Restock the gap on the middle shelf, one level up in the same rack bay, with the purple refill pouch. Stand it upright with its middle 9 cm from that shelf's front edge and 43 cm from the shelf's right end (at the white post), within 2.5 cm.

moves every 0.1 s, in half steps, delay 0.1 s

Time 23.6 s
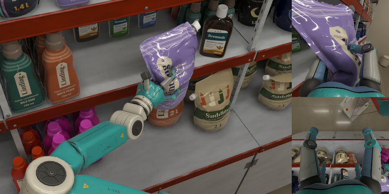C549 R632653388500600500407500537126t500427623i572500623m500572623r428500623e657635330 L527691436552495585553424463056t500532621i509500620m500463622r445500623e461670334

L502486496505498496500
L502484493
hold
L502488496
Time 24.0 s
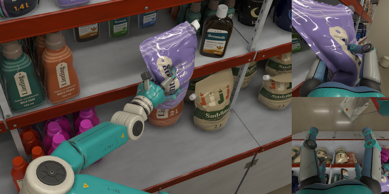C549 R632653388500600500407500537126t500427623i572500623m500572623r428500623e657635330 L527690436551493586552423463056t500532621i509500620m500463622r445500623e461669334

hold
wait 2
Lt500474488
hold
Li467500470
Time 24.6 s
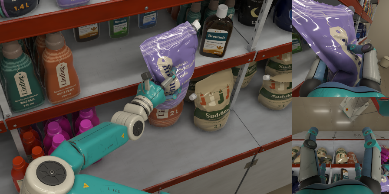C549 R632653388500600500407500537126t500427623i572500623m500572623r428500623e657635330 L527690436551493586552423463055t500531621i509500620m500463622r444500623e461669334

hold
hold
hold
Lm500543478
Lr561500476
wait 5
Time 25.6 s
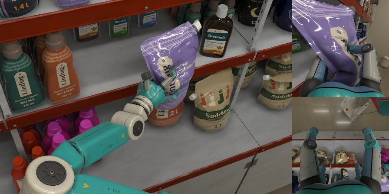C549 R632653388500600500407500537126t500427623i572500623m500572623r428500623e657635330 L527690436551493586552423463054t500530620i509500620m500462622r444500623e461669334

Li467500470
hold
hold
Lt500476489i467500469
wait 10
L488488516
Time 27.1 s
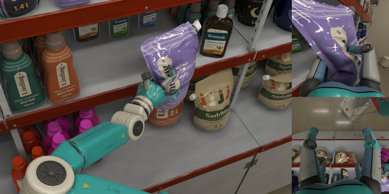C549 R632653388500600500407500537126t500427623i572500623m500572623r428500623e657635330 L527690436551493586552423463053t500529620i508500620m500462622r444500623e461669334

L475488541503496497500
L460490564503494497500
L455490576502492499500
L449488582502492499500
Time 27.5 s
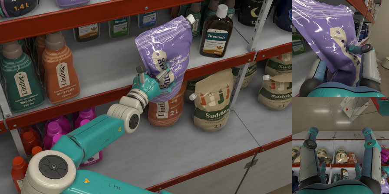C549 R632653388500600500407500537126t500427623i572500623m500572623r428500623e657635330 L522690445550493586553423463053t500529620i508500620m500462622r444500623e462670339

L449488582503492497500
L448488580503492497500
L449488579503492497500
L456492568503492497500
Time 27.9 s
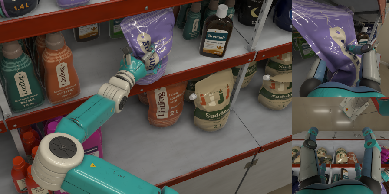C549 R632653388500600500407500537126t500427623i572500623m500572623r428500623e657635330 L511691464545494589555424467053t500529620i508500620m500462622r444500623e465671351

L467498553503494497500
L479504531503496497500
L489510512
L497514500
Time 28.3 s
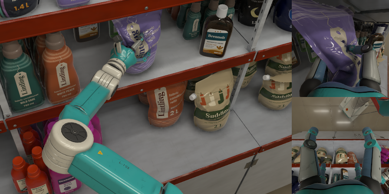C549 R632653389500600500407500537126t500427623i572500623m500572623r428500623e657635330 L504694477541494591557424469053t500529620i508500620m500462622r444500623e468673361

L499512496503498497500
L500508494
Lm500543478
hold
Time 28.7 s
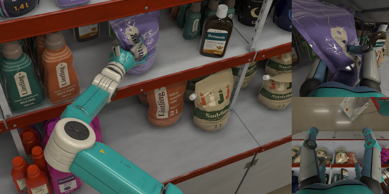C549 R632653388500600500407500537126t500427623i572500623m500572623r428500623e657635330 L503696477540492591556423469052t500529620i508500620m500463622r444500623e468674362

hold
L500492497502500499500
hold
hold
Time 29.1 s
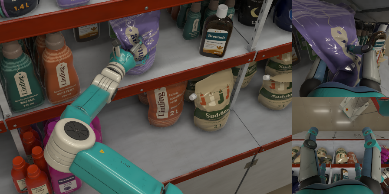C549 R632653388500600500407500537126t500427623i572500623m500572623r428500623e657635330 L503696477541493591556423469052t500529620i508500620m500464622r444500623e468674362

hold
hold
L500498500500500500500t500480492i472500476m500538483r557500480
Lt500500502i499500499m500516498r535500496
Lt500522504i540500506m500484503r504500502
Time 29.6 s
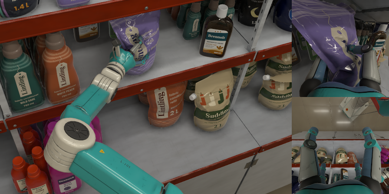C549 R632653388500600500407500537126t500427623i572500623m500572623r428500623e657635330 L503697477541493591556423469054t500530621i509500621m500463622r444500623e468674362

L500498497t500532501i552500501m500474500r494500500
Lt500529498i550500495m500475498r498500500
Lt500518498i531500495m500479497
Lt500505500i517500495m500486497
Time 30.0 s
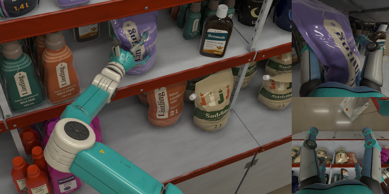C549 R632653388500600500407500537126t500427623i572500623m500572623r428500623e657635330 L503696477541493591556423469113t500564623i561500624m500437623r434500623e468674362

Lt500498500i502500499r502500501
Li497500500
Li495500502m500500499r503500501
Lm500502500
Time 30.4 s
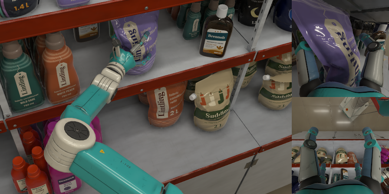C549 R632653388500600500407500537126t500427623i572500623m500572623r428500623e657635330 L503697477541493591556423469123t500564623i567500622m500428621r434500623e468674362

Lm500504501r503500501
Lm500504501
Li499500500m500505502r503500501
Lm500505502
Lm500505502
Lm500504501r503500501
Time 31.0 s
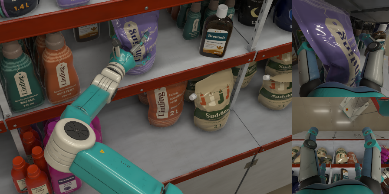C549 R632653388500600500407500537126t500427623i572500623m500572623r428500623e657635330 L503697477541493591556423469117t500564623i564500623m500433623r435500623e468674362

L498498501m500504501
L498498501501500502500r504500501
hold
Lm500502500
hold
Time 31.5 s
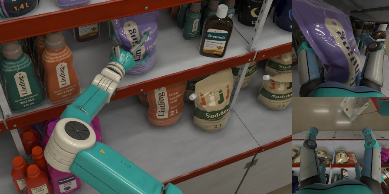C549 R632653388500600500407500537126t500427623i572500623m500572623r428500623e657635330 L503697477541493591557424468114t500564623i564500623m500436623r436500623e469674362

Lt500501500i501500500m500501500r503500500
Lt500510500i509500499m500490500r493500500
Lt500515497i515500496m500482495r485500496
Lm500481494r483500495
Lm500486494r486500494
Lm500491496r495500498
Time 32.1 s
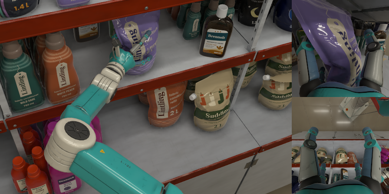C549 R632653388500600500407500537126t500427623i572500623m500572623r428500623e657635330 L503697477541493591557424469126t500577621i576500621m500422620r424500621e469674362

Lm500496498r501500501
Lm500500499r503500501
Lt500502498i503500498m500501499r500500499
L496500490t500510492i511500492m500492492r491500492
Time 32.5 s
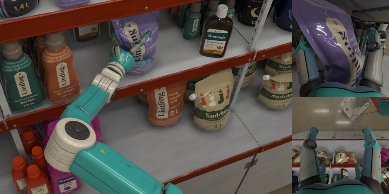C549 R632653388500600500407500537126t500427623i572500623m500572623r428500623e657635330 L503697477541493591557424469126t500579620i579500620m500414617r420500619e469674363

L489502475m500490491
L479500455t500508494m500493493
L472494437t500503498m500500499r496500497
L467488425m500501500r498500499
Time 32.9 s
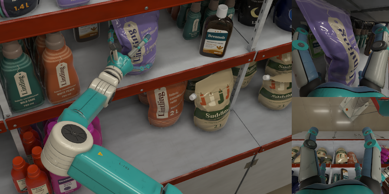C549 R632653388500600500407500537126t500427623i572500623m500572623r428500623e657635330 L501698472541493591557424469126t500588612i588500613m500410611r412500613e467673358

L464486420
L466488421
L468488424m500498499
L475490437e494490439
